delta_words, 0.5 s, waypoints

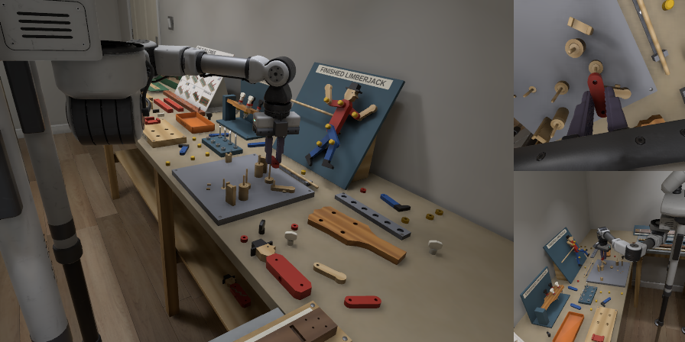R 63 343 813, 1 100 1, 97 -1 25, 16. Base. Camera 440, 2 43 90, 100 -5 0

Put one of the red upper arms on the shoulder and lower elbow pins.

R left 1 down 19 near 1 tipnear 1 close 16 B500500500
